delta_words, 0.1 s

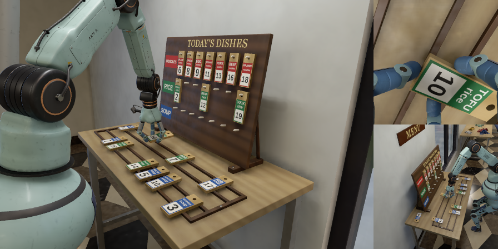R -148 388 1072, 1 99 17, 85 -10 52, 45, tips 0 -26 145, 29 14 146, -29 14 146. Base. Camera 1201, 0 29 96, 100 -1 0

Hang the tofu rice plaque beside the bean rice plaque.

R right 18 up 38 away 3 tipaway 13 tipright 5 close 15t500506498i481497494m520496494
